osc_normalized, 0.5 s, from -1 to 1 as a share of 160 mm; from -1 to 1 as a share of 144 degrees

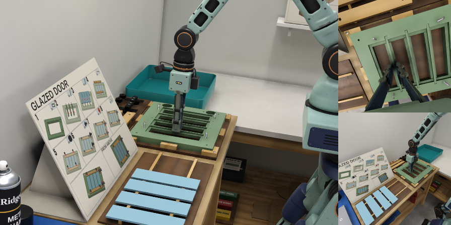R 477 1 886, 0 0 -100, -1 -100 0, 13. Base. Camera 198 1592 1534, 18 -92 -35, -97 -22 9

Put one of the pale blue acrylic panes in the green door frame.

[-0.039, 0.473, 0.182, 0.001, -0.001, 0.000, 0.15, 0.000, 0.000, 0.000]
